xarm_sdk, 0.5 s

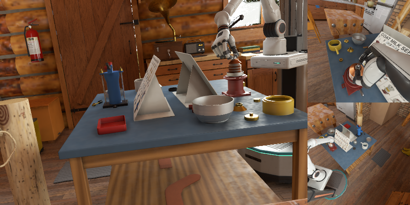R 628 149 928, -13 39 -91, 96 29 -1, 11, tips 24 43 155, 25 88 156, 9 63 93, -15 60 83, -31 58 75. Base. Camera 1783 1202 1097, -49 -84 -23, -85 52 -11
arm.set_servo_cartesian([628.0, 148.9, 927.6, -179.3, -24.4, 106.8])
arm.set_gripper_position(68)
arm.move_thumb(24.2, 43.0, 154.8)
arm.move_index(25.2, 87.9, 156.4)
arm.move_middle(9.3, 62.6, 92.7)
arm.move_ring(-14.6, 59.5, 82.9)
arm.move_little(-30.9, 57.8, 75.1)
base.move(0.0, 0.0, 0.0)

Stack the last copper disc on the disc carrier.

arm.set_servo_cartesian([628.4, 147.6, 922.0, -179.4, -24.3, 106.7])
arm.set_gripper_position(0)
arm.move_thumb(24.7, 46.5, 153.5)
arm.move_index(24.9, 84.8, 155.6)
arm.move_middle(9.3, 62.6, 93.5)
arm.move_ring(-14.5, 59.5, 84.0)
arm.move_little(-30.0, 57.8, 75.5)
base.move(-0.1, -0.1, 0.0)
